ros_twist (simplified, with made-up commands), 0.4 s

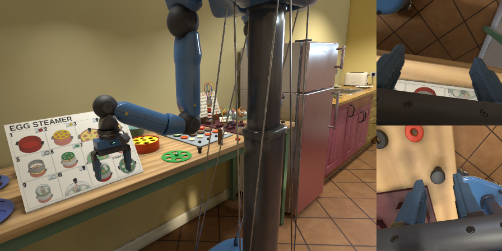R 235 -641 76, 0 0 -100, -100 -2 0, 40. L 122 512 108, 0 1 -100, 0 100 1, 94. Base. Camera -616 765 446, 76 -60 -25, -63 -78 -5

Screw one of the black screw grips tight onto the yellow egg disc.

right_twist: {linear: {x: 0.010, y: 0.000, z: -0.125}, angular: {x: 0.00, y: 0.00, z: 0.00}}
right_gripper: {position: 0.040}
left_twist: {linear: {x: 0.000, y: 0.000, z: 0.000}, angular: {x: 0.00, y: 0.00, z: 0.00}}
left_gripper: {position: 0.094}
cmd_vel: {linear: {x: -0.001, y: 0.001}, angular: {z: 0.000}}
